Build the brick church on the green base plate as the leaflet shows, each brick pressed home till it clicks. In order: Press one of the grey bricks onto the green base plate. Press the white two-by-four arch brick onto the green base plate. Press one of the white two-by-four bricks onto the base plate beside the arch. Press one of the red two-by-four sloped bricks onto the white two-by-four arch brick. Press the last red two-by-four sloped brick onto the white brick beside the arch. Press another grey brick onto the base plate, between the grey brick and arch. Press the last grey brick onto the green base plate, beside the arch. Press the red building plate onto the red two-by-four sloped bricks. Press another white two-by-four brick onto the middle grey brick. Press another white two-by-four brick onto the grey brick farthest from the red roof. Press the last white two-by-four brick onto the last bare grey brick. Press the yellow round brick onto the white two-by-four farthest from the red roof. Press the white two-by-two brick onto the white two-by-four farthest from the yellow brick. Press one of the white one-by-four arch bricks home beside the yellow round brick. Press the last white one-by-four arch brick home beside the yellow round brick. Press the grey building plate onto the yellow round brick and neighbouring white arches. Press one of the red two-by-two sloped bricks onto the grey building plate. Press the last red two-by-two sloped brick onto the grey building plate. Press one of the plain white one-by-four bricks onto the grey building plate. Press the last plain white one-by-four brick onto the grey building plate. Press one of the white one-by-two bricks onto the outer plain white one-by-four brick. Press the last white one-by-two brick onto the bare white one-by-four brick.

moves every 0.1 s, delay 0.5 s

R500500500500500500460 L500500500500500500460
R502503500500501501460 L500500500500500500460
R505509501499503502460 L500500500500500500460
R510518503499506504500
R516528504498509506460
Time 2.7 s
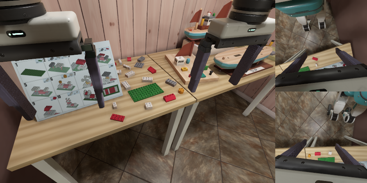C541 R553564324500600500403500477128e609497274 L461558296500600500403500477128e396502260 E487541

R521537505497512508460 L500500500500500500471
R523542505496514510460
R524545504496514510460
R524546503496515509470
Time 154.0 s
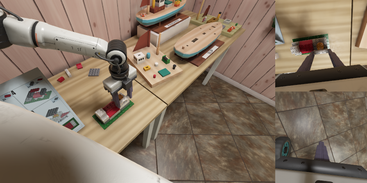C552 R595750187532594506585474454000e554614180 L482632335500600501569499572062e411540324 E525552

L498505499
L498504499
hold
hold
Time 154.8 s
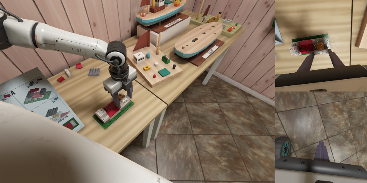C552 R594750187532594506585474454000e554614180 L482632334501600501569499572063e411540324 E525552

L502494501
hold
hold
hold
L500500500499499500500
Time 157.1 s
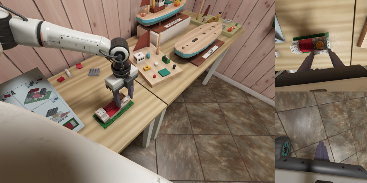C552 R594750187532594506585474454000e554614180 L483632334500600494569505573063e413540325 E525552

hold
hold
L500502500
L500503500e502498501
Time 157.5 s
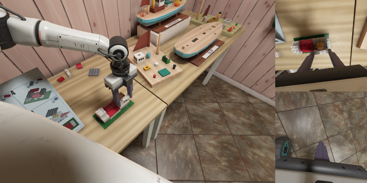C552 R595750187532594506585474454000e554614180 L482631335500600494568505573063e413540324 E525552

L500504500
L500505500
hold
hold
L500502500
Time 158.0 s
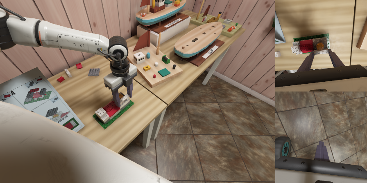C552 R594750187532594506585474454000e554614180 L482631335500600494568505573063e413540324 E525552

L500500499
L501500499
L501501499
hold
hold
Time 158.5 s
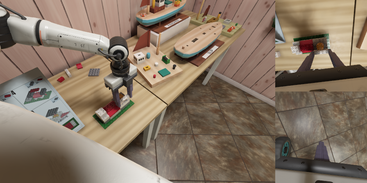C552 R595750187532594506585474454000e554614180 L482631335499600494568505573063e413539325 E525552

hold
L500500501
L499500501
L499501501
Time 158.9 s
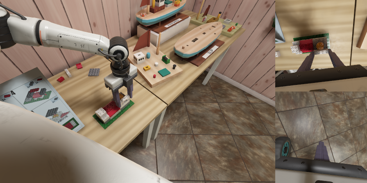C552 R594750187532594506585474454000e554614180 L482632334500600494568505573063e413539324 E525552

hold
L500502500
L500503500
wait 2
L500505500
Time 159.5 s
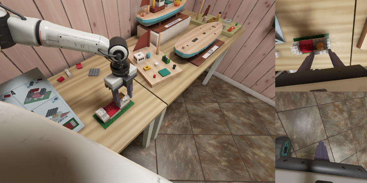C552 R594750187532594506585474454000e554614180 L482632335500600494568505573063e413540324 E525552

L500508500
L500509500
L500511500
L500512499
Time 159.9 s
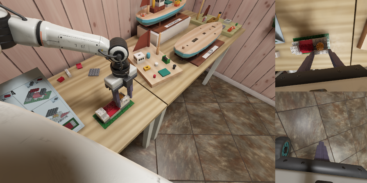C552 R594750187532594506585474454000e554614180 L482632335500600494568505573063e413540325 E525552

L499511499
L499508499
L499504499
L499503499
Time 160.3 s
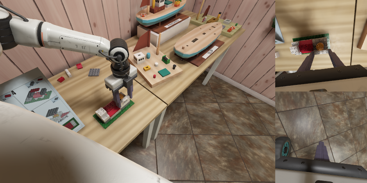C552 R595750187532594506585474454000e554614180 L482633335500600494568504573063e413540325 E525552

hold
hold
L499503499499500500510
hold
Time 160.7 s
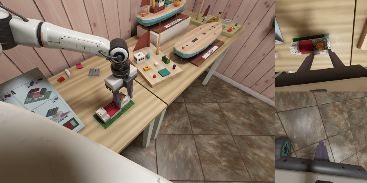C552 R595750187532594506585474454000e554614180 L482633335500600495568504573063e413540325 E525552

hold
hold
hold
hold
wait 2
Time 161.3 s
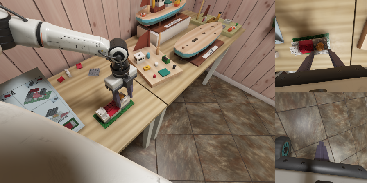C552 R594750187532594506585474454000e554614180 L482633335500600495568504573073e413540325 E525552

L499498499
L498490500
L495478503500500501500
L489472507501500501460
L475480517503501502460
L462493525504502503460e478493489
L456502528505502504463
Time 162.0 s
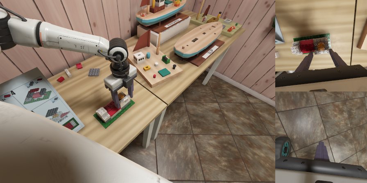C552 R594750187532594506585474454000e554614180 L482631335500600494568504573073e412540324 E525552

L456504530505502504500
L456505530505502504500
L456505529506502504500
L456503529506502504500
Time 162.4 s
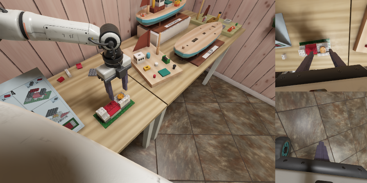C552 R594750187532594506585474454000e554614180 L474623340498600497569503573058e407536322 E525552

L455502529505502505500
L455502529505502505500e488499490
L456502530506502504500
L457502530506502504500
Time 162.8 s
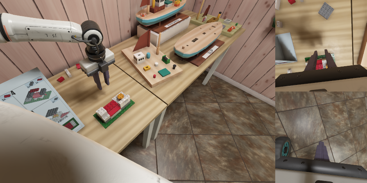C552 R594750187532594506585474454000e554614180 L452625355492599507571501570032e395537314 E525552

L456505529506502504500
L456507529506502504500
L457508529505502505500
L457511528505502505500
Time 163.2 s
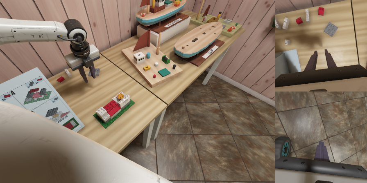C552 R594750187532594506585474454000e554614180 L431626368486598515573501568032e389537310 E525552

L459513528505502504500e502502502
L462513525505502504500
L469510522505501503500
L478508515503501502500
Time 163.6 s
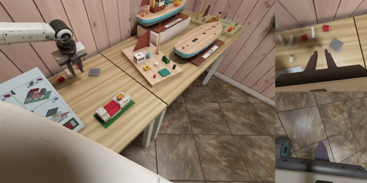C552 R595750187532594506585474454000e554614180 L412629381480595523575500566032e386539307 E525552

L488505509502501502500
L495502504
L498500501
hold
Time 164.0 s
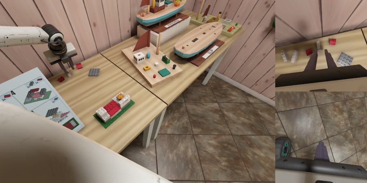C552 R594750187532594506585474454000e554614180 L395634393475592530577500564032e387541308 E525552

hold
L500504499
L499509498
L499515498500499500500
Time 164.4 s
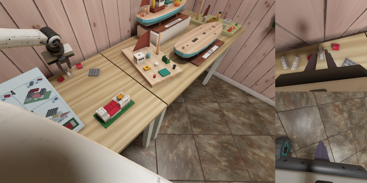C552 R595750187532594506585474454000e554614180 L391635395474591531578500563032e388542309 E525552

L499517499
L500514500
L500510500500500500468
L500505500
L500502500
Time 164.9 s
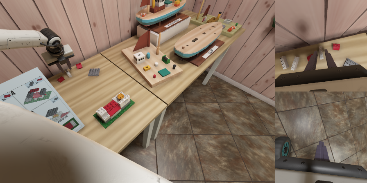C552 R595750187532594506585474454000e554614180 L391638395474591531578500563032e389543310 E525552

L500501500
hold
hold
hold
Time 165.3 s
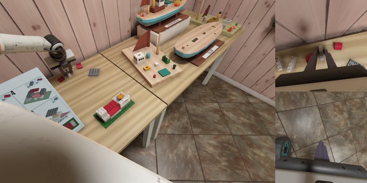C552 R594750187532594506585474454000e554614180 L391643394474591531577500564032e390544311 E525552

hold
L500494500
L501486500
L504474498500501499500
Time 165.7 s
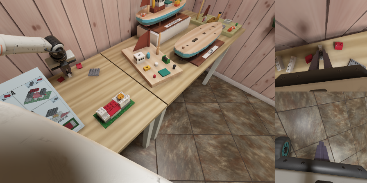C552 R594750187532594506585474454000e554614180 L391644394474591531577500564015e390545311 E525552

L509467495500503499500
L524474488499507500500
L539487480498512500500
L547495476498514500500e493495493
L548497475499515499500e496495496
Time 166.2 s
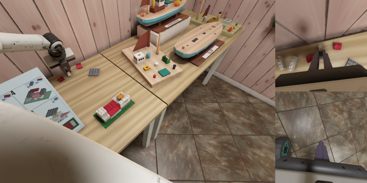C552 R594750187532594506585474454000e554614180 L392638394474591532578500563015e388542309 E525552

L549497475499515499500
L548496474499514499500
L548496475499514500500
L548497475500515500500
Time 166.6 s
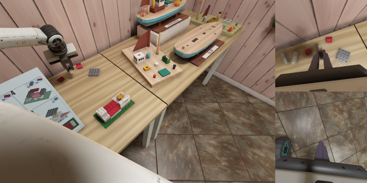C552 R594750187532594506585474454000e554614180 L404630388479592534585501552015e384540305 E525552

L549502475501515500500
L548506475501514499500e512499512
L543509478500513500500
L537510482500512500500
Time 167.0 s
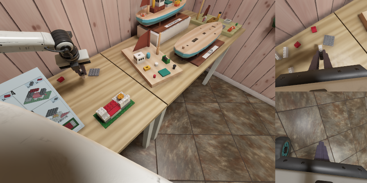C552 R594750187532594506585474454000e554614180 L426628376487592537595500532015e383539303 E525552

L526509487501508500500
L515506492501505499500
L507509496
L502514499
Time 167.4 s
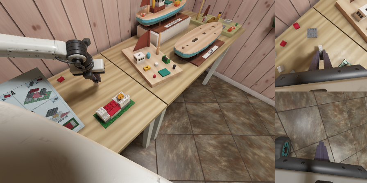C552 R594750187532594506585474454000e554614180 L449630364496592540600501508015e388539309 E525552

L500519500
L500522500
L500519500e507504505
L499513500500500500510
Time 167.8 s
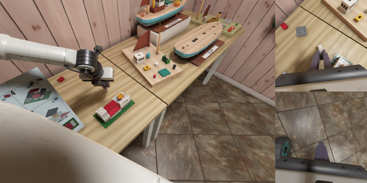C552 R595750187532594506585474454000e554614180 L457634360501591541600500499015e392541312 E525552

L500506500
hold
hold
hold
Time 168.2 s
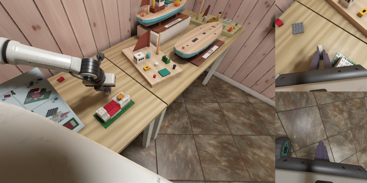C552 R595750187532594506585474454000e554614180 L457643360500591541600500499015e395543314 E525552

hold
hold
hold
L500494500
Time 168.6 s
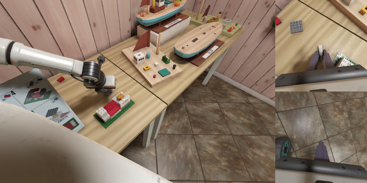C552 R594750187532594506585474454000e554614180 L457644360500591541600500499025e395544315 E525552

L500486500
L500476500499502501500
L500470500498506503540
L500477500497510505540
L500489500496514506540
L499497501495516506540
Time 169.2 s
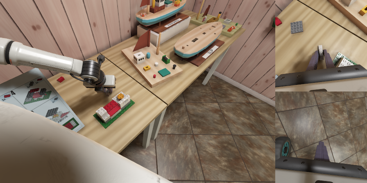C552 R594750187532594506585474454000e554614180 L457642360500591541600500499025e395543314 E525552

L499501500495517506540e503494502
L499502500496517506534
L500502500496517506500
L500503500495517505500
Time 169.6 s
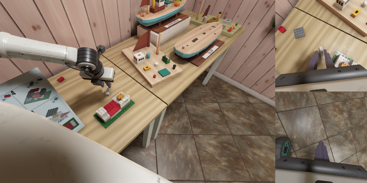C552 R594750187532594506585474454000e554614180 L457632360500593538599505487025e392540312 E525552

L500502500495517505500
L499502500495517505500
L499502500495517504500
L499502500495517504500
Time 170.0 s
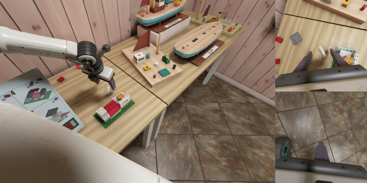C552 R594750187532594506585474454000e554614180 L457632360500595530590513458080e393537313 E525552

L500501500496517504500
L500501500496518503500e505496503
L499502500495518503500
L500502500495517503500
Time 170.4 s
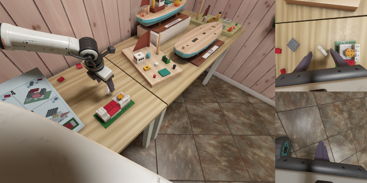C552 R594750187532594506585474454000e554614180 L457633360500597523577515438080e395537314 E525552

L499502500495517502500
L499502500495518502500
L500502500496518502500
L500502500496518501500
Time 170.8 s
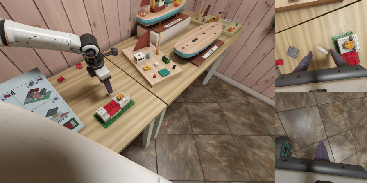C552 R595750187532594506585474454000e554614180 L457634360500599515553513416080e397535316 E525552

L499502500495517501500
L499503500496516501500
L500502500497514500500
L500501500497510500500
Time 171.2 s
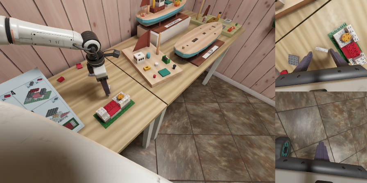C552 R595750187532594506585474454000e554614180 L456635360500600508528508404080e399536317 E525552

L500501500498506500500
hold
hold
hold
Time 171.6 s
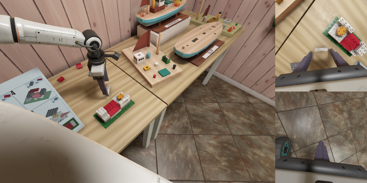C552 R594750187532594506585474454000e554614180 L456636360500600502506502400080e400537318 E525552

L500508500
L500515500
L500517500
L500514500500500500460
L500509500500500500460
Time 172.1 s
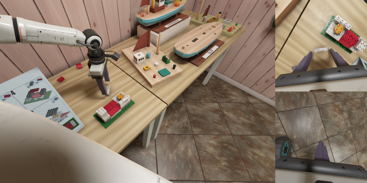C552 R594750187532594506585474454000e554614180 L456636360500600500498500400080e401537319 E525552

L500504500500500500460e503498502
L500501500
L500500501500500500460
L500500501500500500490
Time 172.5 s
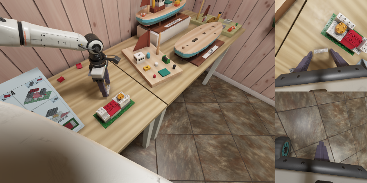C552 R594750187532594506585474454000e554614180 L456642360500600500498500400080e403540320 E525552

L500500500500500500490
L500500500500500500490
hold
L500500500
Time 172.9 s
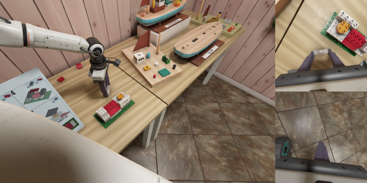C552 R594750187532594506585474454000e554614180 L456644360500600500498500400062e404539320 E525552

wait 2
L500494500
L500486500
L501473499
L503464497500503500500
L507462493500510501500
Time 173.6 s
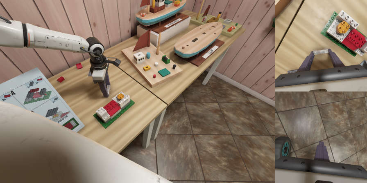C552 R594750187532594506585474454000e554614180 L456644360500600500498500400062e404539320 E525552

L511466489500515501500
L513476488500518500500
L513486487499518500500
L513493487499518500500
